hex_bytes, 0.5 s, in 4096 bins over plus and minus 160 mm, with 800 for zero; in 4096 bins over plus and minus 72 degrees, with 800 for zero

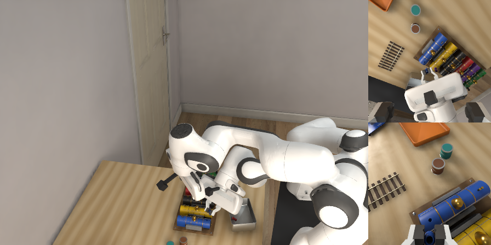R 86 1158 1099, -49 67 -56, -75 0 66, 11. L -1 959 1031, 6 98 19, -46 -14 88, 80. Camera 1248, -1 56 83, 100 2 0

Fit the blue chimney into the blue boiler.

8348139097FD8107FCFF57FF802800800800800000
